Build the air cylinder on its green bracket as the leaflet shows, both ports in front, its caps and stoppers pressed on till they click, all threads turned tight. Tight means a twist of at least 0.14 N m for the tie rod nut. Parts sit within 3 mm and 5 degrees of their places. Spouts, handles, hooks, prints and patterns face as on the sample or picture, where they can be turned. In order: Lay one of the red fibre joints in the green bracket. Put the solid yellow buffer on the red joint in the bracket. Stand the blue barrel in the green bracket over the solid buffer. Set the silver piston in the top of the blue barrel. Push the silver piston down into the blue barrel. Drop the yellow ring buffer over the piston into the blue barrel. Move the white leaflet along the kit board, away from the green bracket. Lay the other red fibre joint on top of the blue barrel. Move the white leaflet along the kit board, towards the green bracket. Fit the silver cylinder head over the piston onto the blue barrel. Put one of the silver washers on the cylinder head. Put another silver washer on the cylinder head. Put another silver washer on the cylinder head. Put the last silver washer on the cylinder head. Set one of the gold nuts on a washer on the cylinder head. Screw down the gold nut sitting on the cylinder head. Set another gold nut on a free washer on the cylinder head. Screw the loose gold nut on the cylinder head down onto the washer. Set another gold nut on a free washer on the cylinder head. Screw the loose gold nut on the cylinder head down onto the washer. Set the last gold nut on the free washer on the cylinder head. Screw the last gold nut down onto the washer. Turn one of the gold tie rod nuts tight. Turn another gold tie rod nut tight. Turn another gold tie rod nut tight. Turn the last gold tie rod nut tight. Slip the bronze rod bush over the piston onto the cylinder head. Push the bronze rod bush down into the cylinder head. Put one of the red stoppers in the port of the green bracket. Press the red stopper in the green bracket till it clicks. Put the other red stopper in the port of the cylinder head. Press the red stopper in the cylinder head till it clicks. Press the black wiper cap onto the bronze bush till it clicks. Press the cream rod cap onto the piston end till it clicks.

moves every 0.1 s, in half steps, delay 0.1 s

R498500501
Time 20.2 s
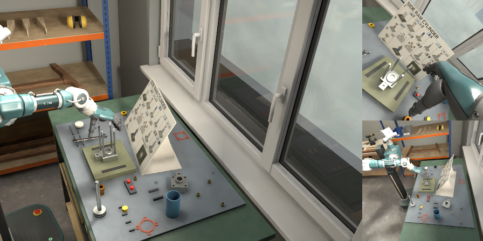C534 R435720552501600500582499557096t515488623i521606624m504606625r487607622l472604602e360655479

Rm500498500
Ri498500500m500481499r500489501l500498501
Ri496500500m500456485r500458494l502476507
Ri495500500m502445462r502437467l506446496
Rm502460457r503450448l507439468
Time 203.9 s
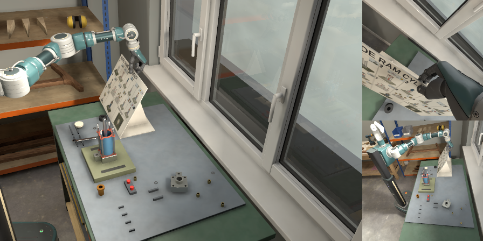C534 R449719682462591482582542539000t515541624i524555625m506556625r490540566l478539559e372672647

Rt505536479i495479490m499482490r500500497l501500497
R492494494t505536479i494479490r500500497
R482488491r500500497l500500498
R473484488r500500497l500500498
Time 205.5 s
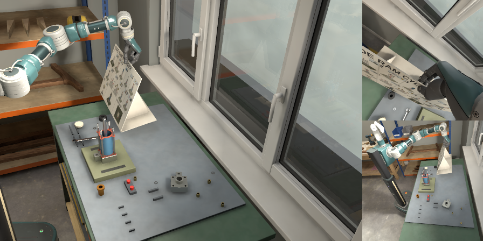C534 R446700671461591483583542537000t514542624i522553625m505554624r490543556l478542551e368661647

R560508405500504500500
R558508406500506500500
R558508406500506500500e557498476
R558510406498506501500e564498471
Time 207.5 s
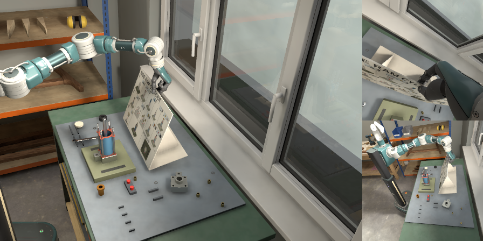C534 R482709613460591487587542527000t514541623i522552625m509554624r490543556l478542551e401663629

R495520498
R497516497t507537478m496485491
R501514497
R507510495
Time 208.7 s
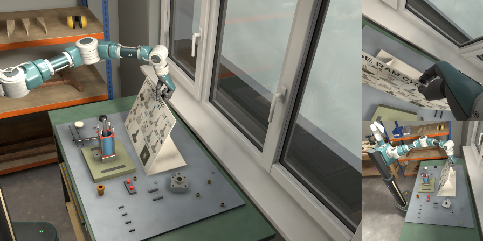C534 R489717613459591487586542527000t513542623i522552625m504554624r490543556l478542551e407667624

R512504498
R512506498
R512504498
R506502498
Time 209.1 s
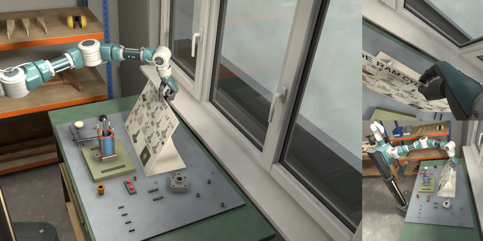C534 R492718614459591487586543527000t513542623i522553625m504554624r490543556l478542551e410668622

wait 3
R497498497
Rt504520491i499489495m501492496
Rt500499500i500499500m500499500
R499496498i500501500m500501500
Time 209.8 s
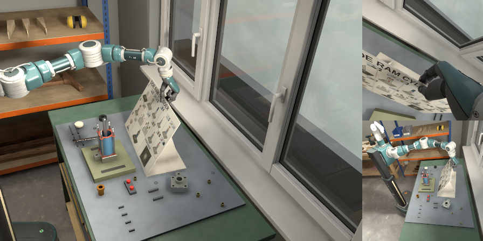C534 R492719614459591487587542527000t513541623i523553625m504554624r490543556l478542551e410668621

Rt500499500i499501500m499501500
R501490497t500499500i499502500m499502500
R504482501t500498500i499502500m500502500
R509474501t501491500i500510499m500509499r500498503l500499503
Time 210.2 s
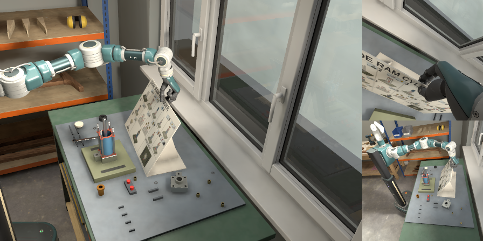C534 R493717614460591487587542527003t513539624i522556626m503557625r490543556l478542551e411668620

R511470502t502486500i501517498m501517499r500497504
R513468502t502483501i502522498m502522499r500498507l501498506
R514466504i501512500m502511500l500499503
R514468504i501503501m502501501r500499503
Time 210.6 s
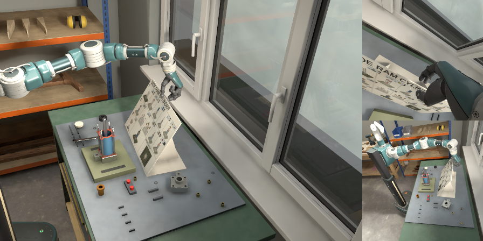C534 R496711615459591487586543527038t515523624i523576624m505577624r490540562l478540555e414665615

R511472502i500497501r500500502l500500502
R506480500r500500502
Rr500500502
Rl501500502
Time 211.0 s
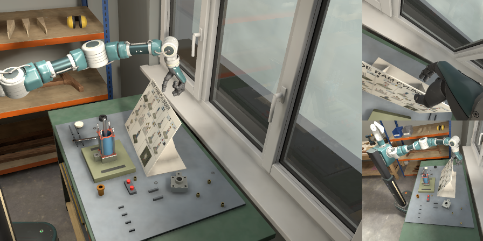C534 R499707616459590487586543527040t515519625i523574625m506575625r490540565l478540558e417664611

Rr500500501
hold
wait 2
R494500496
hold
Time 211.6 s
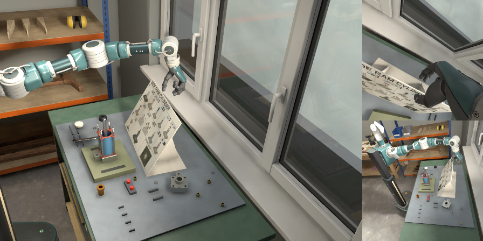C534 R499707616459590487586543527040t515519625i523574625m506575625r490540566l479540559e416664611

hold
hold
Rt500499500i500502501
Rt500493501i500509502m500505501r500499505l500499501
Rt500482501i499520502m499515502r499502525l501497513
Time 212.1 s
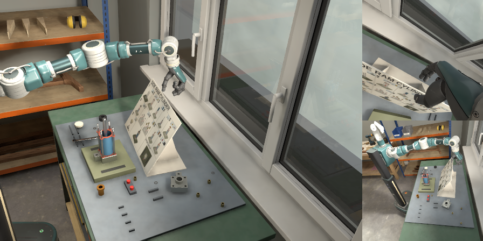C534 R499707616459590487586543527044t515517625i523578626m506576626r490540567l479539560e416664611

Rt500474499i498523500m498525501r497528550l499509538
Rt501476497i498521497m498525499r497561548l495541546
Rm499517498r498561527l492567526
Rr500539504l492554504
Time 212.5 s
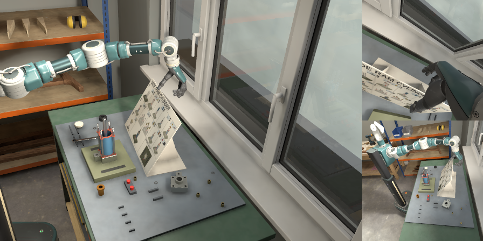C534 R499707616459590487586543527096t515490623i521603625m504604626r487592624l474577610e416664611

Rr501515498l498526494
Rl500507496
B498499500
Rr500501500 B492497500
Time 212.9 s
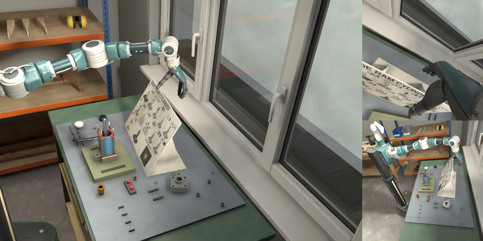C534 R499707616459590487586543527096t516488623i521604625m504606625r488606622l472604602e416664611

B483493501
Rl501499501 B473488501
Rl501500500 B464484501
B456481501
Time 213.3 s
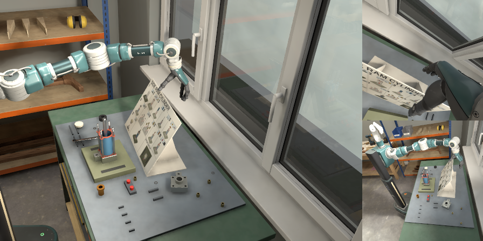C534 R504707607459591487586543527096t516488623i521604625m504606625r488607622l472604602e421664601

B450478502
Rl499502499 B444476502
B440474502
B437473502
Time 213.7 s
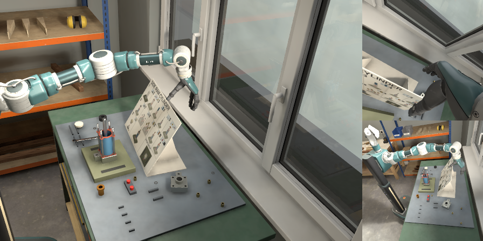C534 R515707586459590487586543528096t516488623i521604625m504606625r488607622l472604603e432664580

B435472502
B434471502
B435472503
R495498498 B438473503
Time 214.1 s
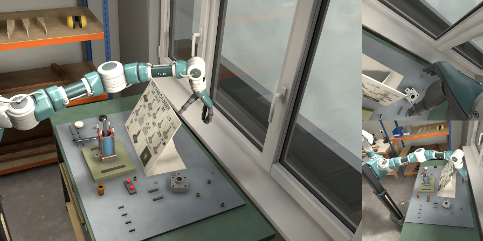C534 R528707560460590487586543528096t516488623i521604625m504606625r488607622l472604602e446664555

B441475502
B446476502
B452479502
B459482502
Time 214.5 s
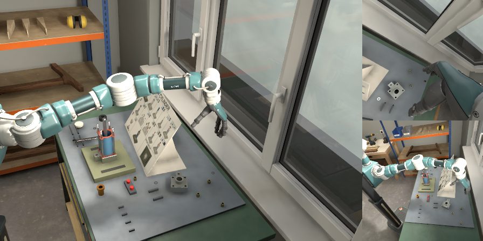C534 R540707539460590487586543529096t516488623i521604625m504606625r488607622l472604602e457664533

B466485501
B475489501
B484493500
B493497500
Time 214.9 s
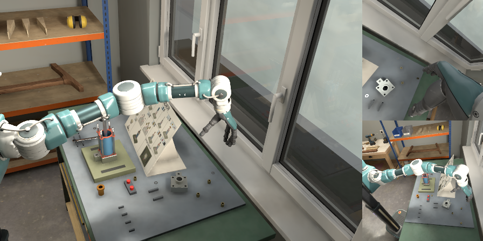C534 R546707528460590487586543529096t516488623i521604625m504606625r488607622l472604602e463664523

hold
hold
hold
hold
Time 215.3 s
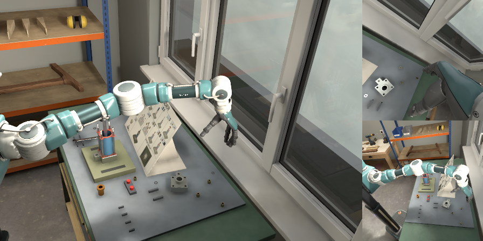C534 R545707529460591486586543529096t516488623i521604625m504606625r488607622l472604602e463664523

hold
hold
hold
hold
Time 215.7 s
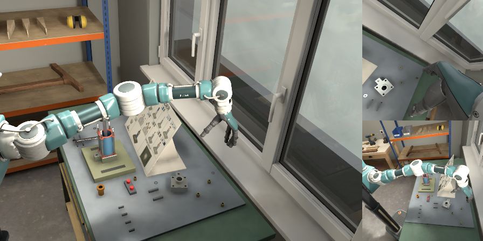C534 R546707528460590486586543529096t516488623i521604625m504606625r488607622l472604602e463664522

R495500498t499504501i500499500m500499500r500499500
R487514500501502497500t499505502i500498501r500495500l500497502
R478530503502504493500t500513503i500496501m500497500
R465548510502506489500t500502501i500501500r500499500l500499501
R458562513504508486500t500505501i500499500r500499500l500499501
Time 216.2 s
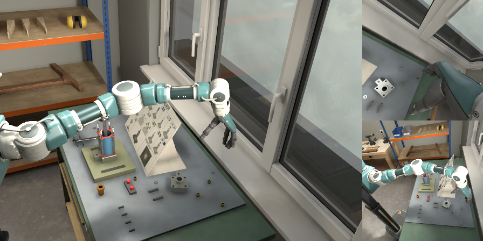C534 R543711529462592488588540527091t515496625i521600626m504604625r488602622l472602604e457667531

R451576513503510484500t500496499i500501500m500497500
R448584514502510482500e428540566
R446588515504510480500
R446586515504512480500
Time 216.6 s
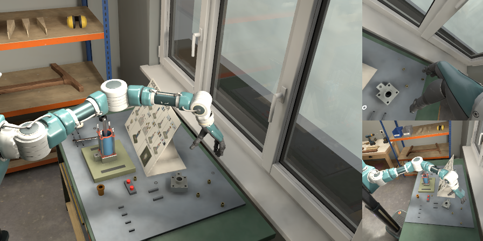C534 R534728533473596493594528522093t515494625i521601626m504601625r488602622l472601604e441675546

R448586514502512482500
R448588516502510482500
R448588516504510482500
R448584516504512482500
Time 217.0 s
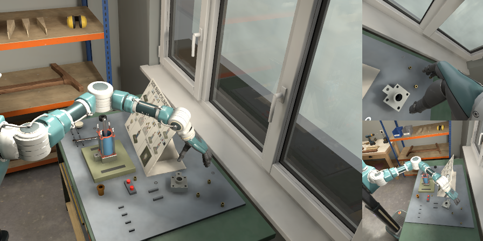C534 R524747537486599497598514514093t515493624i521601626m504601625r488602622l472601604e426686554

R451576513503510484500
R459566510503508484500e450540509
R471550508502506489500e465530504
R479534505502504493500
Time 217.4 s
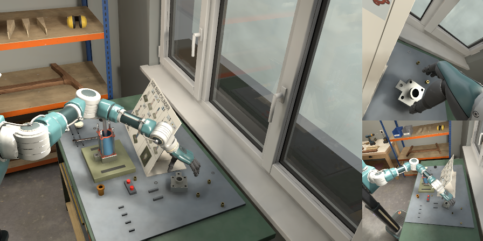C534 R516762540498600500600502507094t515493624i521601626m504601625r488602622l472601604e414694557

R488518502
hold
hold
hold
hold
